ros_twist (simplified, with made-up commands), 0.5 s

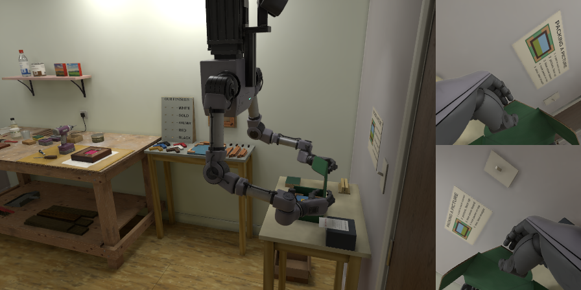R 470 -146 185, 12 99 5, 99 -12 0, 27, tips 15 26 124, 22 68 125, 5 68 126, -11 40 66, -27 38 60. L 468 154 185, 17 -98 6, -99 -17 0, 28, tips 15 -25 124, 22 -68 125, 5 -68 125, -11 -40 66, -27 -38 59. Base. Camera 524 -1380 811, -38 87 -32, 92 39 -4

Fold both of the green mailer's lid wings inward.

right_twist: {linear: {x: 0.003, y: 0.016, z: 0.001}, angular: {x: 0.00, y: 0.00, z: 0.00}}
right_gripper: {position: 0.023}
right_thumb: {thumb_x: 0.000, thumb_y: 0.006, thumb_z: 0.000}
right_index: {index_x: 0.000, index_y: -0.007, index_z: 0.000}
right_middle: {middle_x: 0.000, middle_y: -0.009, middle_z: -0.002}
right_ring: {ring_x: 0.000, ring_y: 0.000, ring_z: 0.000}
right_little: {little_x: 0.000, little_y: 0.000, little_z: 0.000}
left_twist: {linear: {x: 0.002, y: -0.015, z: 0.001}, angular: {x: 0.00, y: 0.00, z: 0.00}}
left_gripper: {position: 0.024}
left_thumb: {thumb_x: 0.000, thumb_y: -0.005, thumb_z: -0.001}
left_index: {index_x: 0.000, index_y: 0.006, index_z: 0.000}
left_middle: {middle_x: 0.000, middle_y: 0.008, middle_z: 0.000}
left_ring: {ring_x: 0.000, ring_y: 0.000, ring_z: 0.000}
left_little: {little_x: 0.000, little_y: 0.000, little_z: 0.000}
cmd_vel: {linear: {x: 0.000, y: 0.000}, angular: {z: 0.000}}
